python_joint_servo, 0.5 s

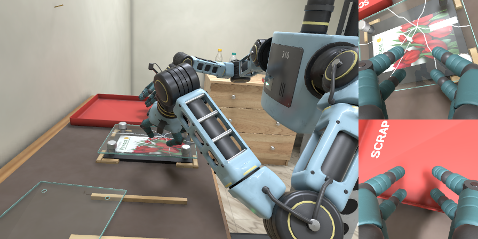R joints -5 66 3 123 60 -57 112, 512 -312 826, 66 23 -71, 20 -97 -13, 35, tips 19 -25 131, 19 26 131, -19 26 131, -19 -26 131. L joints 27 32 -23 122 -107 90 -146, 423 63 850, 11 -66 -75, -93 20 -31, 36, tips 19 26 131, 19 -26 131, -19 -26 131, -19 26 131. Torso joints 562. Base. Camera 409 670 1118, -4 -94 -35, -100 2 7
right.servo_j([-0.087, 1.147, 0.054, 2.148, 1.046, -0.997, 1.957])
right.gripper.move(0.035)
right.move_thumb(0.019, -0.025, 0.131)
right.move_index(0.019, 0.026, 0.131)
right.move_middle(-0.019, 0.026, 0.131)
right.move_ring(-0.019, -0.026, 0.131)
left.servo_j([0.467, 0.565, -0.406, 2.134, -1.870, 1.576, -2.548])
left.gripper.move(0.036)
left.move_thumb(0.019, 0.026, 0.131)
left.move_index(0.019, -0.026, 0.131)
left.move_middle(-0.019, -0.026, 0.131)
left.move_ring(-0.019, 0.026, 0.131)
torso.move(0.562)
base.move(0.000, 0.000, 0.000)

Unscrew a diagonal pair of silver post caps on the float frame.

right.servo_j([0.801, 0.649, -0.599, 1.825, 0.884, -1.716, 2.308])
right.gripper.move(0.036)
right.move_thumb(0.019, -0.026, 0.131)
left.servo_j([0.851, 0.590, -0.767, 2.110, -1.874, 1.781, -2.642])
